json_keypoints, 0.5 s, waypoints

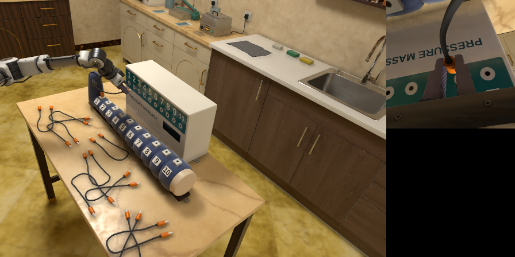R 859 87 1000, 56 2 -83, -1 100 2, 14. Base. Camera 281 -960 1687, 58 56 -59, 75 -64 13
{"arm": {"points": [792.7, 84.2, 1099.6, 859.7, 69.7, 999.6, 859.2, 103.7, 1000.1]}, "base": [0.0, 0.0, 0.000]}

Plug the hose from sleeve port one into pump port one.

{"arm": {"points": [794.9, 103.3, 1101.7, 861.8, 95.8, 1001.8, 861.5, 115.8, 1002.1]}, "base": [-0.1, 0.2, 0.000]}
